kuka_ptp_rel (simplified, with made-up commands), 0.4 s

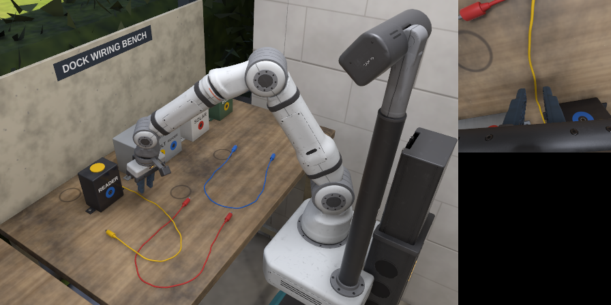R joints -29 25 103 -9 42 40, 560 254 941, 22 0 -98, 7 100 1, 24. Torso joints 437. Camera -219 873 1761, 48 -65 -58, -81 -59 -1

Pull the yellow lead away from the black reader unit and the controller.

PTP_REL {A1 1.87, A2 5.29, A3 -3.99, A4 6.17, A5 4.03, A6 -10.08}
